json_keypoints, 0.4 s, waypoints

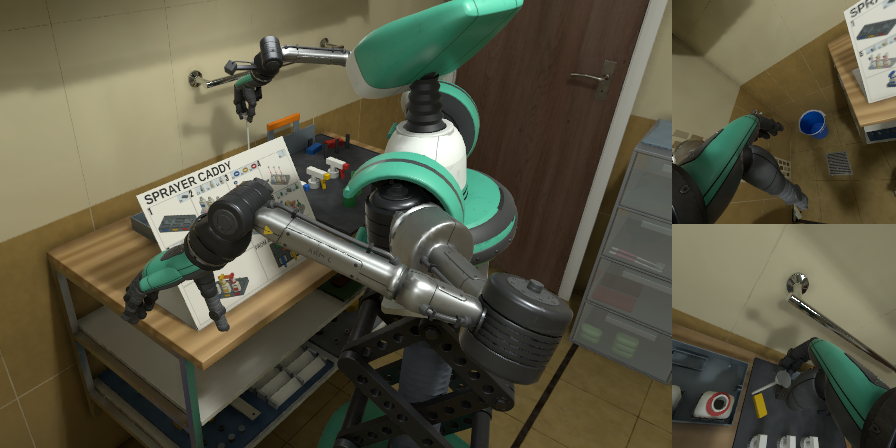R 560 -374 255, 2 -3 -100, 79 -61 3, 13, tips 15 34 124, 24 61 125, 6 61 124, -10 43 56, -22 42 51. L 302 438 282, -1 0 -100, -100 0 1, 96, tips 15 12 123, 21 -106 124, 4 -106 125, -12 -107 122, -28 -104 102. Base. Camera -43 959 797, 21 -83 -52, -96 -27 4
{"right": {"points": [557.3, -371.0, 375.4, 547.0, -364.4, 254.9, 572.9, -384.3, 256.0], "thumb": [14.6, 33.6, 123.6], "index": [23.6, 61.1, 125.4], "middle": [5.8, 61.5, 124.4], "ring": [-10.3, 42.7, 56.1], "little": [-22.0, 41.7, 50.8]}, "left": {"points": [302.4, 437.6, 402.2, 243.6, 438.0, 282.6, 359.6, 437.7, 281.8], "thumb": [15.1, 12.0, 123.1], "index": [21.1, -105.7, 124.2], "middle": [4.0, -106.2, 125.3], "ring": [-12.5, -106.9, 121.5], "little": [-28.1, -104.4, 102.2]}, "base": [0.0, 0.0, 0.000]}

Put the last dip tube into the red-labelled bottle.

{"right": {"points": [553.8, -300.7, 395.0, 550.2, -299.4, 274.7, 566.1, -311.5, 275.7], "thumb": [16.2, 44.7, 120.4], "index": [22.4, 54.3, 123.4], "middle": [5.4, 56.7, 122.7], "ring": [-10.7, 42.1, 55.9], "little": [-21.6, 41.7, 50.6]}, "left": {"points": [302.4, 437.6, 402.5, 243.6, 437.9, 282.9, 359.6, 437.6, 282.1]}}
